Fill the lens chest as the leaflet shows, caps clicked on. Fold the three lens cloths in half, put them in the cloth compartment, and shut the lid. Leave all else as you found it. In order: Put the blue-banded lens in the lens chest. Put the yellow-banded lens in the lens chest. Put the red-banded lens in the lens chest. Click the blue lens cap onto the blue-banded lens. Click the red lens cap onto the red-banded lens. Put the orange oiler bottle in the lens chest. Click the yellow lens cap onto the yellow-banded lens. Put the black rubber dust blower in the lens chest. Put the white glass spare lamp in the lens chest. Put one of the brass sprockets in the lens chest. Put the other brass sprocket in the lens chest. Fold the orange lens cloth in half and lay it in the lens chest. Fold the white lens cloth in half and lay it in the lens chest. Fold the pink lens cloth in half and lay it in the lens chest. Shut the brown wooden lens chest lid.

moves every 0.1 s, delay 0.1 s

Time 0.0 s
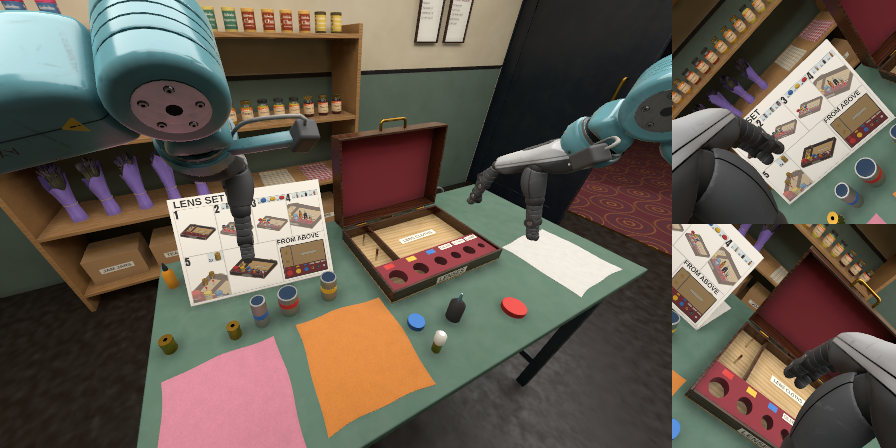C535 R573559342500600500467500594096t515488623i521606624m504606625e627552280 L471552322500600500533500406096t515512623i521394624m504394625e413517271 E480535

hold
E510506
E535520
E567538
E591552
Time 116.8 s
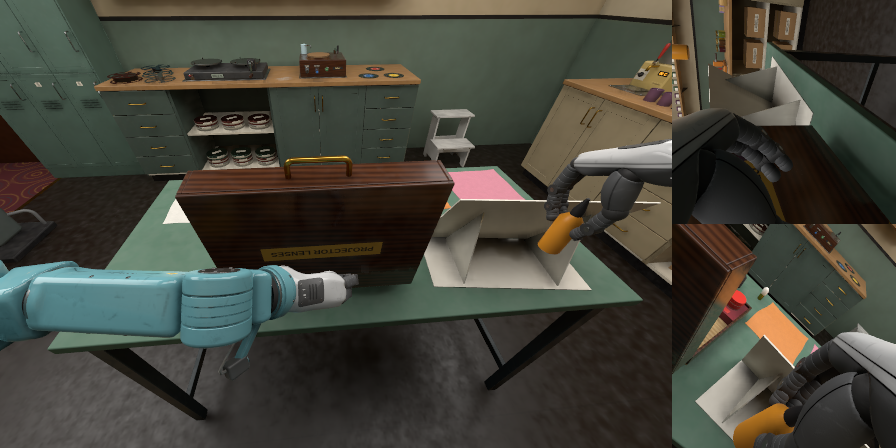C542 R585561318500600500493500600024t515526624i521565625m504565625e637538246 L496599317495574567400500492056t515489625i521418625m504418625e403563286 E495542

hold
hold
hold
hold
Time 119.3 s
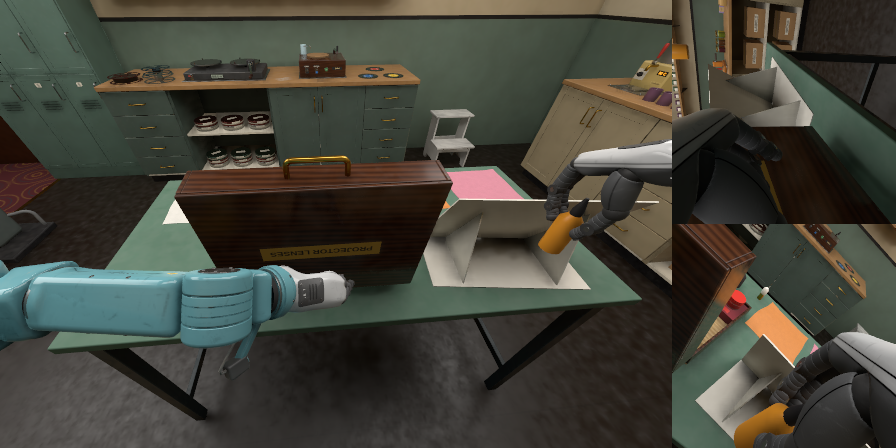C542 R585561318500600500493500600024t515526624i521565625m504565625e637538246 L496599317495574567400500492068t515510624i515399625m506456574e402563285 E495542

L498511503t500487500i500511500
L497517505501500500500t500498500i500502500
L496524507t500487500i500513500m500500498
L495529508501500500500t500496500i500503500m500501500
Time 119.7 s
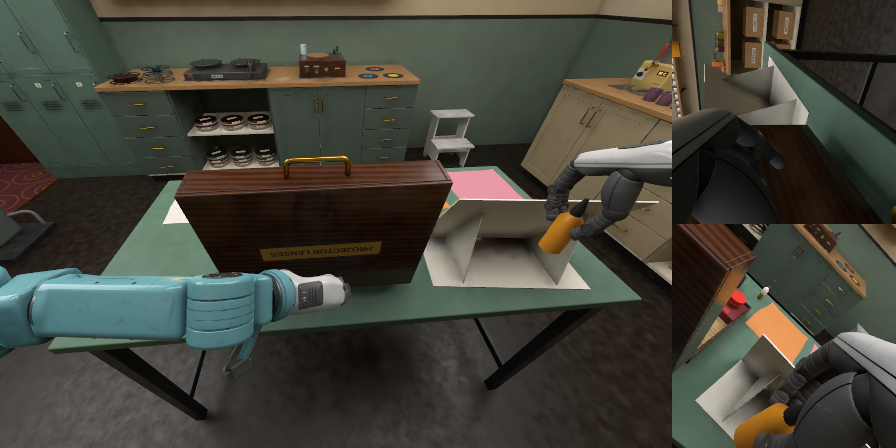C542 R585561318500600500493500600024t515526624i521565625m504565625e637538246 L495603319495574567400500492049t515497624i515410626m506456574e402566284 E495542

L495534509502500500500t500486500i500511500m500501498
L495537510t500504500i500495500m500500501
L495538510501500500500
L494537510502500500500
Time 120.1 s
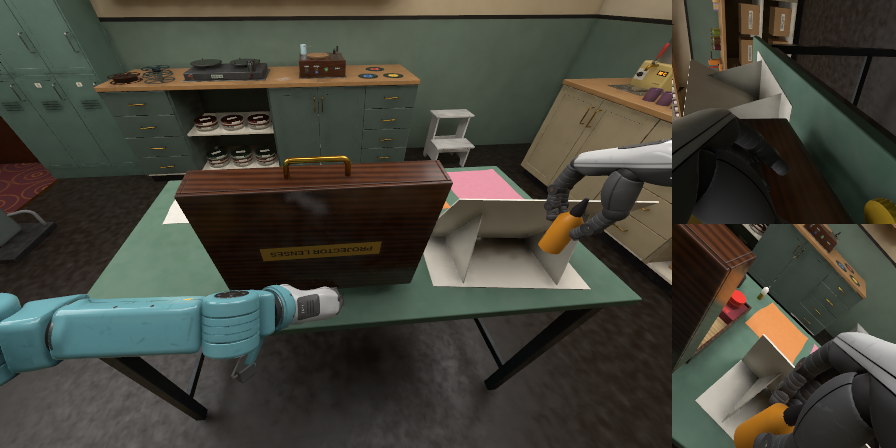C542 R585561318500600500493500600024t515526624i521565625m504565625e637538246 L493619323495573568400500492039t515490625i515416626m506457573e401575279 E495542

L495535509e502514492
L495532508501500500500
Rt499507499m500497499 L497526507501500500500
L497520506
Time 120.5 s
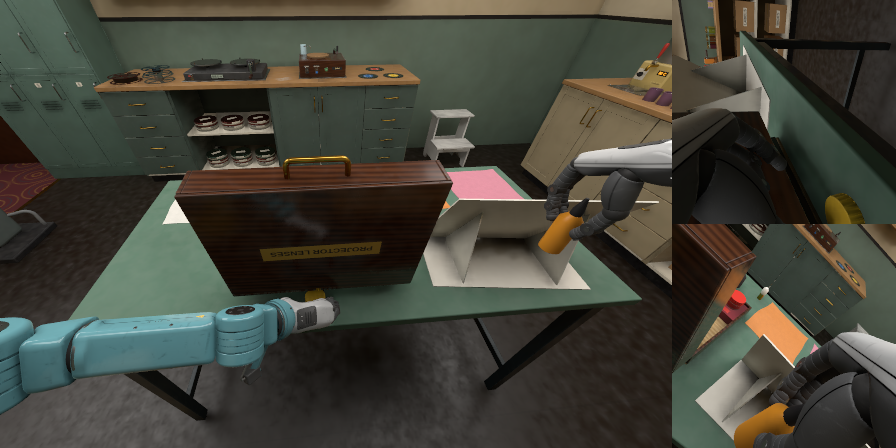C542 R585561318500600500493500600024t515526624i521565625m504565625e637538246 L491632327495571570400500492046t515495625i515412626m506456574e401579276 E495542

L498513504
L499509502
L500504501
hold
